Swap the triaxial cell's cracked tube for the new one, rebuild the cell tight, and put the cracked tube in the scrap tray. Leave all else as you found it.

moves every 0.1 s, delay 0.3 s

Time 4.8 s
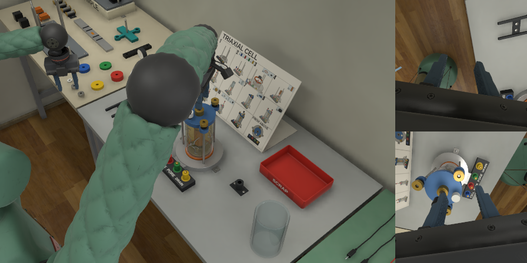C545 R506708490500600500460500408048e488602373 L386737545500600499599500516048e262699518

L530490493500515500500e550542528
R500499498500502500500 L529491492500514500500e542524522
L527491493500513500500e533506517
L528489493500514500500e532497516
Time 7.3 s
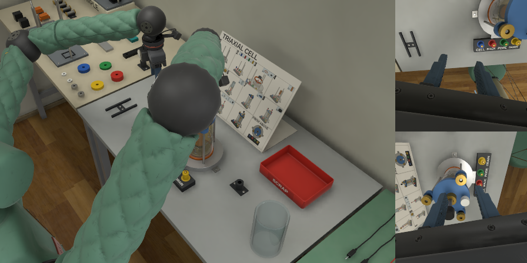C545 R507710490500600500437500422048e495605372 L467715529500600500533500406048e350697553

hold
R500498498
hold
hold
R500503499500505500500e510508510
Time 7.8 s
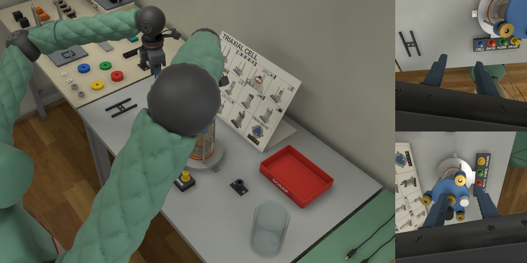C545 R507710489500600500437500422048e495605372 L467714528500600500533500406048e350697553

R500508499500511500500e516512510
R501512499500515500500e517514510
R501513498500517500500e515515511
R500513499500517500500e508511513
R499513499501518500500 L499498498
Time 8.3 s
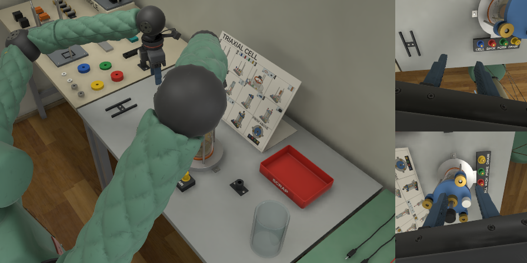C545 R507712489500600499429500429048e498606372 L467714528500600500533500406048e350697553

R499513499501517500500
R499514498500517500500
R500517499500512500500
R501522499500506500500
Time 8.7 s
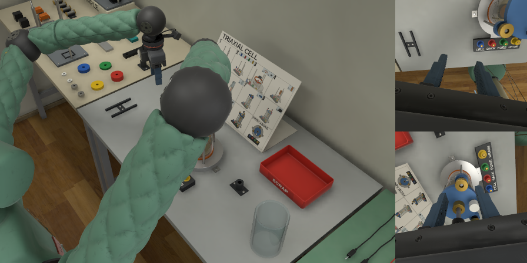C545 R507719490500600500413500451048e499608374 L467714528500600500533500406048e350697553

R501521499
R500516498
R499508498
hold
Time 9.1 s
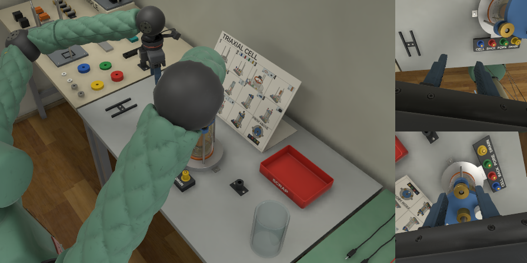C545 R507728490500600500407500464048e497609378 L467714528500600500533500406048e350697553

R499499498
hold
R501499499500500500460
R501499499500500500460
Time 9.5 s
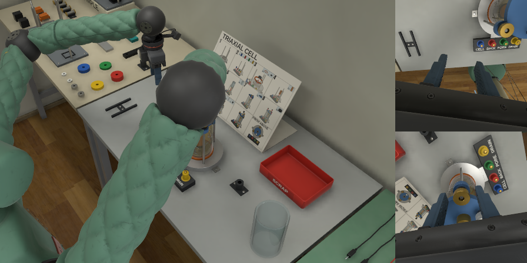C545 R507731490500600500407500464048e497610380 L467714528500600500533500406048e350697553

R500499499500500500460
R499498499500500500466
R500498499
R500498499501499500500
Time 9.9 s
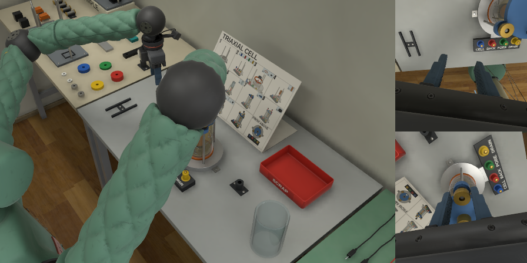C545 R507731490500600499407500464027e498610380 L467714528500600500533500406048e350697553

R500498499501497500500
R500498499500491500500
R500498499500482500500
R500498498500467500500
R499498498500453500500e558540492
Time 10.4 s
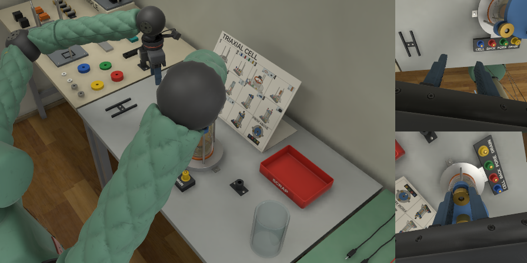C545 R507731490500600500407500462027e498610380 L467714528500600500533500406048e350697553

R500498498500447500500e571553489
R500498498501448502500
R499498498500447502500
R499498498500446500500
